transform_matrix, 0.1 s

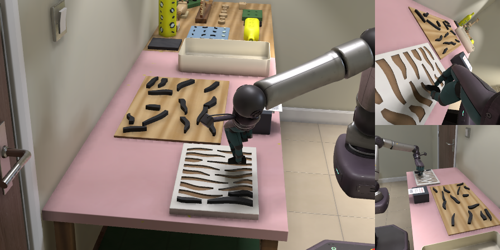R 452 241 65, -16 -7 -99, 36 -93 1, 7, tips 16 31 124, 16 61 126, 7 45 62, -10 43 56, -22 42 51. Base. Camera 428 1575 774, 11 -90 -42, -99 -13 2
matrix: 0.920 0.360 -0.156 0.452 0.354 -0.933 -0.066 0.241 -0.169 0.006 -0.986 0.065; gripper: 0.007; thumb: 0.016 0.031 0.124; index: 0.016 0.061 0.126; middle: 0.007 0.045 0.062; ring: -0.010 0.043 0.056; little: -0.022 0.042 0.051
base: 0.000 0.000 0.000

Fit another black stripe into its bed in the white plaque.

matrix: 0.969 0.184 -0.165 0.434 0.182 -0.983 -0.029 0.288 -0.167 -0.002 -0.986 0.055; gripper: 0.000; thumb: 0.017 0.040 0.122; index: 0.017 0.053 0.122; ring: -0.011 0.043 0.056
